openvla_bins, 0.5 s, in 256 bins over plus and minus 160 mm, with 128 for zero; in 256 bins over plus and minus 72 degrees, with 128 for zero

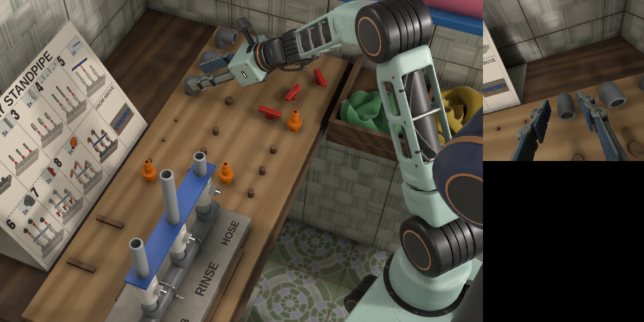R -89 -199 1535, -75 12 65, 39 -71 58, 50. Base. Camera 1156, 0 -63 -78

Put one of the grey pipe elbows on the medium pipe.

112 138 151 130 126 128 92 128 128 128
